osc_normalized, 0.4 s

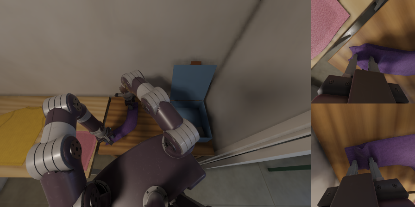R 539 -145 18, -1 0 -100, -85 52 1, 36. L 377 109 19, 0 0 -100, 7 -100 0, 35. Base. Head -33 58. Camera 1 -38 872, 44 -29 -85, -54 -84 0

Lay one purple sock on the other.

[0.052, -0.028, 0.078, 0.005, -0.013, -0.001, 0.44, -0.002, 0.055, 0.076, 0.000, 0.000, 0.000, 0.25, 0.000, 0.000, 0.000, 0.000, 0.000]
